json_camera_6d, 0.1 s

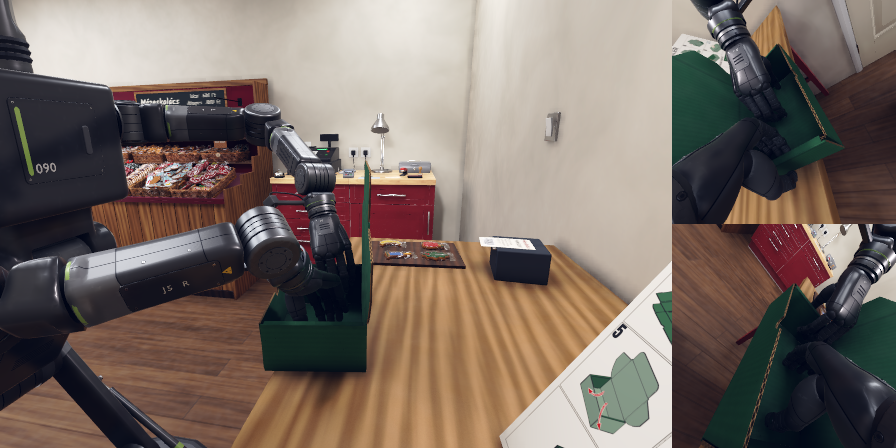R -30 181 579, 25 94 21, 20 -27 94, 75, tips 13 2 124, 20 92 125, 4 93 126, -13 94 122, -28 93 108. L -13 122 716, 17 92 37, -13 -35 93, 29, tips 15 -25 123, 21 -67 125, 4 -72 124, -12 -82 121, -27 -77 109. Base. Camera 1189, -2 -97 -25
{"right": {"position": [-0.030, 0.181, 0.579], "rotation": [-0.946, 0.195, 0.261, 0.205, -0.267, 0.942], "gripper": 0.075, "thumb": [0.013, 0.002, 0.124], "index": [0.020, 0.092, 0.125], "middle": [0.004, 0.093, 0.126], "ring": [-0.013, 0.094, 0.122], "little": [-0.028, 0.093, 0.108]}, "left": {"position": [-0.013, 0.122, 0.716], "rotation": [-0.977, 0.205, -0.055, -0.125, -0.347, 0.929], "gripper": 0.029, "thumb": [0.015, -0.025, 0.123], "index": [0.021, -0.067, 0.125], "middle": [0.004, -0.072, 0.124], "ring": [-0.012, -0.082, 0.121], "little": [-0.027, -0.077, 0.109]}, "base": [0.000, 0.000, 0.000]}

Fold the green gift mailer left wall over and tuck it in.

{"right": {"position": [-0.028, 0.182, 0.580], "rotation": [-0.945, 0.195, 0.261, 0.205, -0.267, 0.942], "gripper": 0.076, "thumb": [0.015, 0.002, 0.124], "index": [0.021, 0.092, 0.125], "middle": [0.004, 0.093, 0.126], "ring": [-0.013, 0.093, 0.122], "little": [-0.028, 0.095, 0.108]}, "left": {"position": [-0.012, 0.123, 0.716], "rotation": [-0.977, 0.206, -0.055, -0.125, -0.347, 0.929], "gripper": 0.026, "thumb": [0.015, -0.026, 0.123], "index": [0.021, -0.063, 0.124], "middle": [0.004, -0.072, 0.125], "ring": [-0.012, -0.082, 0.121], "little": [-0.028, -0.076, 0.109]}, "base": [0.000, 0.000, 0.000]}
